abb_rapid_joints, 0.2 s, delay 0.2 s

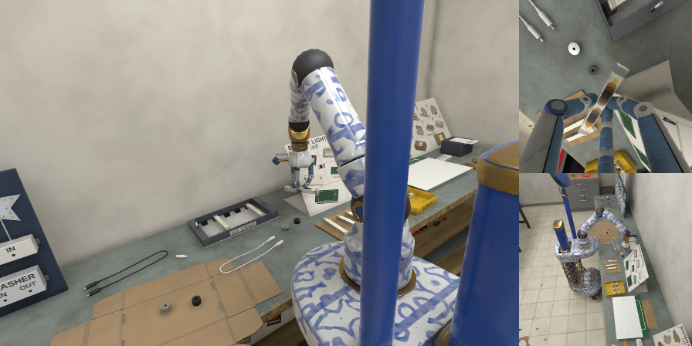R joints 0 34 -24 98 18 51 25, 519 -151 134, 2 0 -100, 55 -84 1, 10, tips 0 -22 147, 9 5 145, -5 5 147. Torso joints 586. Base. Camera -280 452 594, 82 -44 -36, -51 -86 -10
MoveAbsJ [0.4,33.7,-24.3,98.2,17.8,51.0,24.7], vmax, fine, tool0;
g_MoveTo 10.1;
Set_thumb [0.0,-21.7,146.9];
Set_index [8.9,5.3,145.1];
Set_middle [-4.7,5.3,146.5];
Set_torso [585.8];
Set_base [0.0,0.0,0.0];

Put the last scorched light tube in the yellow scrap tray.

MoveAbsJ [16.5,32.6,-21.4,101.9,15.5,48.0,-3.4], vmax, fine, tool0;
g_MoveTo 0.0;
Set_thumb [0.0,-10.3,142.2];
Set_index [6.0,0.3,143.1];
Set_middle [-0.1,-5.5,142.0];
Set_base [0.0,0.1,0.0];
